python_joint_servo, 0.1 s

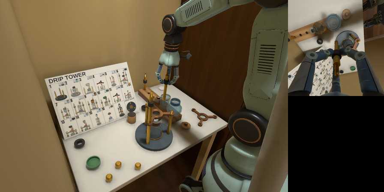R joints 17 -4 116 3 58 -130, 343 -99 267, 1 0 -100, -37 93 -1, 19, tips 0 -16 146, 16 9 146, -16 10 146. Torso joints 217. Base. Camera 15 539 659, 48 -67 -56, -80 -60 4
arm.servo_j([0.288, -0.066, 2.025, 0.059, 1.005, -2.270])
arm.gripper.move(0.019)
arm.move_thumb(0.000, -0.016, 0.146)
arm.move_index(0.016, 0.009, 0.146)
arm.move_middle(-0.016, 0.010, 0.146)
torso.move(0.217)
base.move(0.000, 0.000, 0.000)

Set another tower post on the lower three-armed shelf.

arm.servo_j([0.237, -0.185, 2.110, 0.050, 1.046, -2.591])
arm.gripper.move(0.004)
arm.move_thumb(0.000, -0.001, 0.139)
arm.move_index(-0.001, -0.001, 0.136)
arm.move_middle(0.001, -0.001, 0.136)
